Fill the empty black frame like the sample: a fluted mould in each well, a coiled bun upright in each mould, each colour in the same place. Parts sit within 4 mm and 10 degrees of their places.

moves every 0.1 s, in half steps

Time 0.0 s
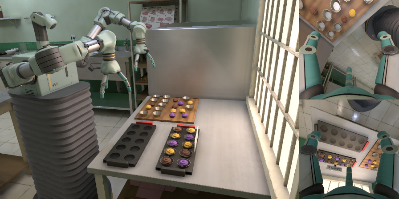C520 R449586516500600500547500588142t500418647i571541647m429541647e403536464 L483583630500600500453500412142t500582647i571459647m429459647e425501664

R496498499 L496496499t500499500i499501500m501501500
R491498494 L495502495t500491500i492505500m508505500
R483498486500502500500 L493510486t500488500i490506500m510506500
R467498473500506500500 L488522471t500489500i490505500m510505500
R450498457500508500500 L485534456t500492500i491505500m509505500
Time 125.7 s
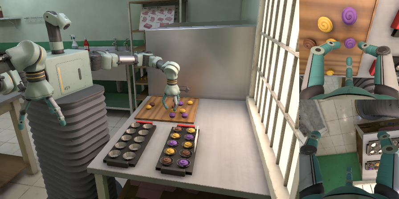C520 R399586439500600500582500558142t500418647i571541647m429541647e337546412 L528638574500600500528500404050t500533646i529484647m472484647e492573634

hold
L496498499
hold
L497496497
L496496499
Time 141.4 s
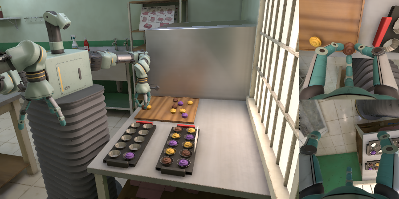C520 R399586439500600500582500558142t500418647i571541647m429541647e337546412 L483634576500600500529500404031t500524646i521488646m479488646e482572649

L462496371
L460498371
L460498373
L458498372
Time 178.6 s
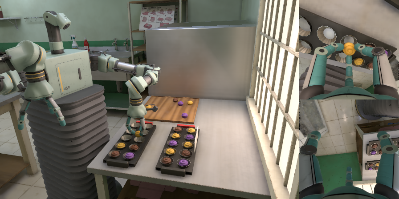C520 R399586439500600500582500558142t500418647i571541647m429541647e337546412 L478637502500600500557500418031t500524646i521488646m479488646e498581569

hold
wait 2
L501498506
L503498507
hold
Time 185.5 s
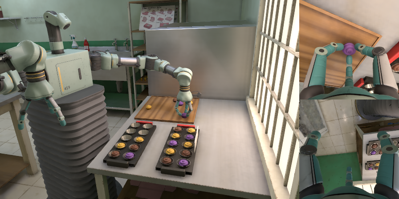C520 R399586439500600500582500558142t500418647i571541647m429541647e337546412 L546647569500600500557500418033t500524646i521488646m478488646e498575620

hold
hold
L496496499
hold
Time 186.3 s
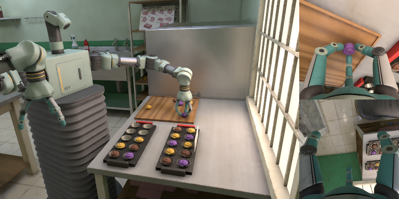C520 R399586439500600500582500558142t500418647i571541647m429541647e337546412 L546646569500600500557500418032t500524646i521488646m479488646e498575620

L491446496
L478434487
L450438465
L422454444e503492495
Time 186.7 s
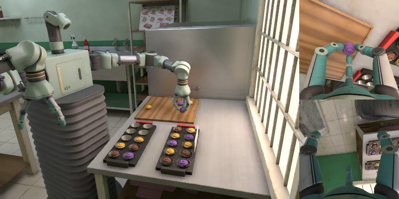C520 R399586439500600500582500558142t500418647i571541647m429541647e337546412 L541636565500600500557500418032t500524646i521488646m479488646e498570621

L400476430
L394488424t500497499i497503499
L392496424
L392498424
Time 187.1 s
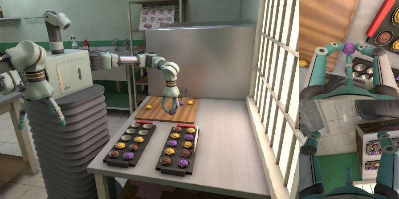C520 R399586439500600500582500558142t500418647i571541647m429541647e337546412 L522634552500600500557500418032t500524646i521489646m480488646e498571619

L394498424
L394498424
L392498424
L391498426
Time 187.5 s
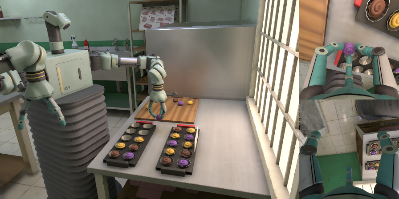C520 R399586439500600500582500558142t500418647i571541647m429541647e337546412 L503634538500600500557500418032t500524646i521489646m480488646e500574610

L391498426m503503499
L393498426
L394498424
L395498424
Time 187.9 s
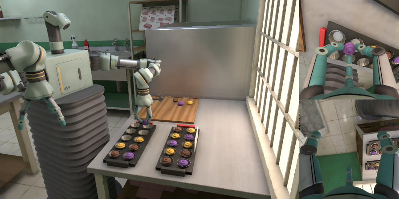C520 R399586439500600500582500558142t500418647i571541647m429541647e337546412 L484634524500600500557500418031t500524646i521489646m479489646e502577595

L394498424t500498499i498501499m502501499
L395500428e485528390
L407506435
L423512449
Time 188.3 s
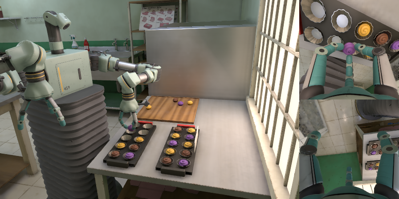C520 R399586439500600500582500558142t500418647i571541647m429541647e337546412 L467635511500600500557500418032t500524646i521489646m479488646e500581575

L448516464
L467516481
L485512493
hold
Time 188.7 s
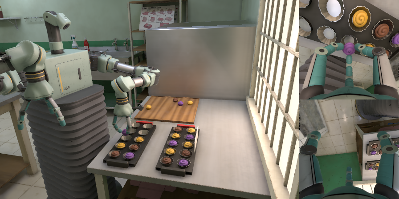C520 R399586439500600500582500558142t500418647i571541647m429541647e337546412 L461638507500600500557500418032t500524646i521488646m479488646e497584567

hold
hold
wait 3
L501498504
hold
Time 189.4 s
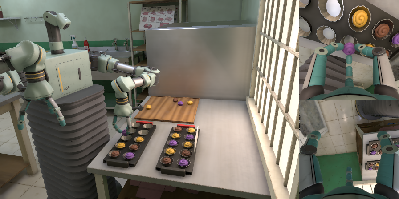C520 R399586439500600500582500558142t500418647i571541647m429541647e337546412 L461638507500600500557500418032t500524646i521488646m479488646e497584567

hold
hold
L500518502
L500536502
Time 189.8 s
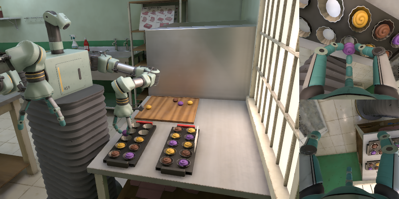C520 R399586439500600500582500558142t500418647i571541647m429541647e337546412 L461639507500600500557500418032t500524646i521488646m479488646e497585568

L498542502
L498530502t500499500i498500500
Li499500500m501501500
Lt500501500i501500500m499500500
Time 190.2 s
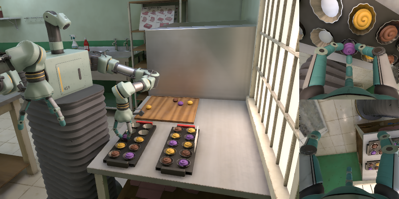C520 R399586439500600500582500558142t500418647i571541647m429541647e337546412 L461645507500600500557500418033t500524646i521488646m479488646e496589568

Lt500502500i502499500m498499500
L499498504t500504500i503499500m497498500
Li503498500m497498500
Lm497498500
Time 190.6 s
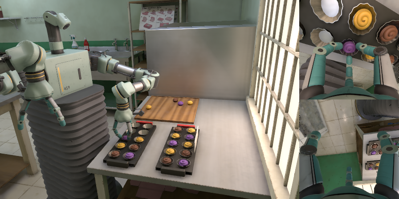C520 R399586439500600500582500558142t500418647i571541647m429541647e337546412 L461645507500600500557500418040t500528646i524487646m476486646e496589568

Lt500502500
Li501499500
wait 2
L500484502
L501470504t500503500i503498500m497498500
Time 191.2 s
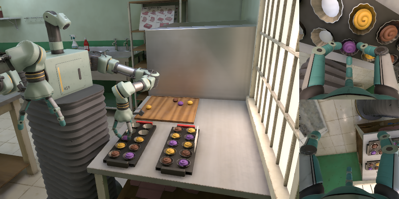C520 R399586439500600500582500558142t500418647i571541647m429541647e337546412 L461644507500600500557500418043t500530646i526485647m474485646e496589568

L509450514
L520442531
L543448558
L562466583
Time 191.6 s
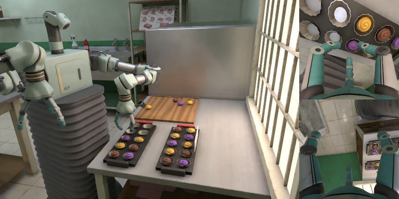C520 R399586439500600500582500558142t500418647i571541647m429541647e337546412 L466635514500600500557500418049t500533646i528484647m471484646e499582573

L575482600
L578492605
L578496605
L578498605
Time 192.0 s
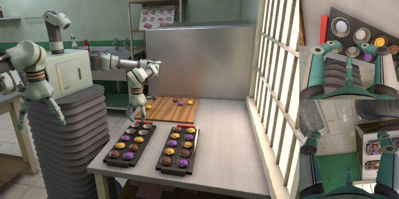C520 R399586439500600500582500558142t500418647i571541647m429541647e337546412 L480634532500600500557500418049t500533646i529484647m471484646e501578596

L578498605e485486626
L577498607e478486622
L577498607
L578498605
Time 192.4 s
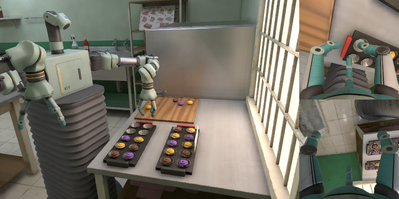C520 R399586439500600500582500558142t500418647i571541647m429541647e337546412 L494634550500600500557500418049t500533646i529484647m471484646e498575618

L578498603
L578498603
L576496604
L576496604
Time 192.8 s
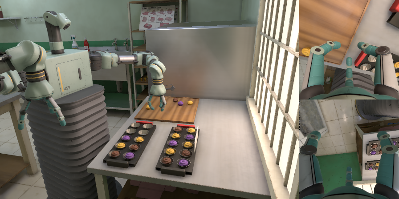C520 R399586439500600500582500558142t500418647i571541647m429541647e337546412 L508634569500600500557500418049t500533646i529484647m471484646e491572635

L576496604
L578498603
L578498603
L576498602
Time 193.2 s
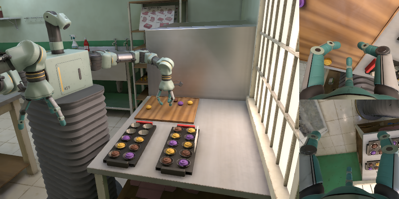C520 R399586439500600500582500558142t500418647i571541647m429541647e337546412 L522634587499600500557500418050t500533646i529484647m471484646e485569646

L576496604
L576496604
L576498602
L575500600
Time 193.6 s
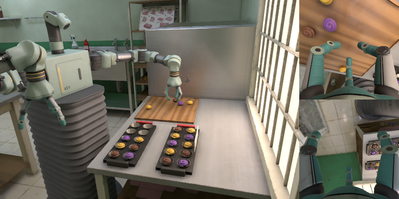C520 R399586439500600500582500558142t500418647i571541647m429541647e337546412 L536634606499600499557500418050t500533646i529484647m471484646e482568650

L567506590
L554510573
L536516551
L522516531
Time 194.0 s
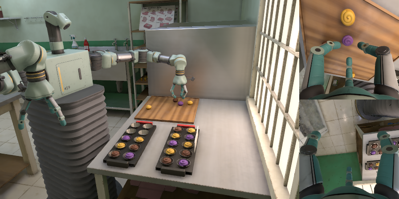C520 R399586439500600500582500558142t500418647i571541647m429541647e337546412 L546636618499600500557500418050t500533646i529484647m471484646e483568649

hold
L501502504
hold
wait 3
L497496497
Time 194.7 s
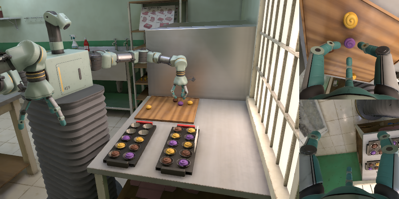C520 R399586439500600500582500558142t500418647i571541647m429541647e337546412 L547637619500600500557500418050t500533646i529484647m471484646e483569648

L495496497
hold
hold
hold
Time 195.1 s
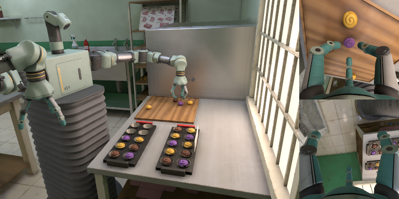C520 R399586439500600500582500558142t500418647i571541647m429541647e337546412 L546637619500600500557500418050t500533646i529484647m471484646e483569648

L498512500
L496526499
L496540499
L498542500
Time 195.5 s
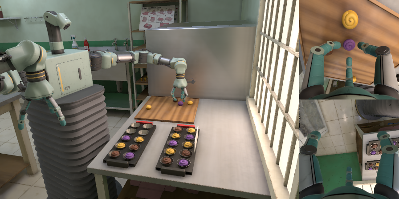C520 R399586439500600500582500558142t500418647i571541647m429541647e337546412 L546642619500600500557500418050t500533646i529484647m471484646e483570648

L498534500
L498522502
hold
hold
